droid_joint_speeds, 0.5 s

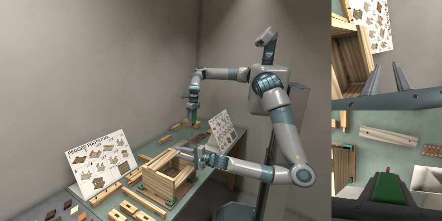R joints 89 21 -104 114 83 -77 116, 492 -29 295, 0 0 -100, -37 -93 0, 42. L joints -26 27 12 118 87 -19 32, 515 358 261, 94 -32 -11, 10 -4 99, 34. Torso joints 931. Base. Camera 307 1312 823, 27 -91 -31, -96 -29 1

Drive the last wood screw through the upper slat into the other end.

[-0.01, 0.50, -0.13, 0.35, -0.17, 0.07, -0.12, 0.75, 0.00, 0.00, 0.00, 0.00, 0.00, 0.00, 0.00, 0.74, 0.000, 0.000, 0.000, 0.000]
